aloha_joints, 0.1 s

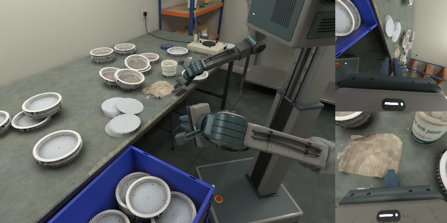R joints -28 21 105 -18 -55 -113, 345 -456 769, 45 -45 -77, -71 -71 0, 0. L joints -3 22 115 75 -80 -151, 463 172 1003, 24 -83 -51, 10 -50 86, 12. Torso joints 880. Camera 607 657 1412, -15 -79 -59, -98 19 -1
[-0.045, 0.386, 2.011, 1.316, -1.401, -2.633, 0.11, -0.496, 0.372, 1.838, -0.321, -0.951, -1.967, 0.00, 0.880]

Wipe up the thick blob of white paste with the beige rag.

[-0.044, 0.383, 2.011, 1.313, -1.403, -2.633, 0.11, -0.507, 0.390, 1.818, -0.316, -0.926, -1.947, 0.00, 0.880]
